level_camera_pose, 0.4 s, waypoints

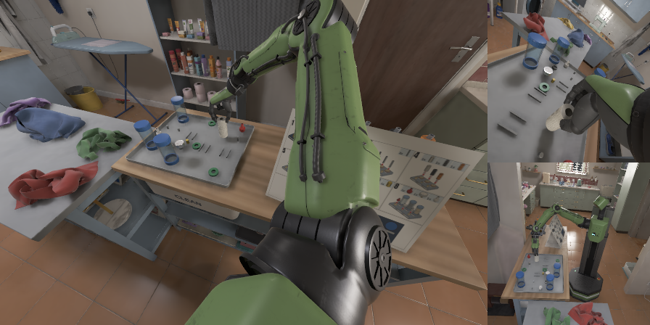R -94 395 598, 0 100 0, -97 0 26, 30, tips 15 25 124, 24 69 125, 6 70 125, -10 41 57. Base. Head -49 48. Camera 514, 0 75 66, 100 0 0
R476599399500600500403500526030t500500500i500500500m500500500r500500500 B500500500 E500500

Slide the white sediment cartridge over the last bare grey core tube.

R476590399500600500401500517015t500517495i499492498m500490497
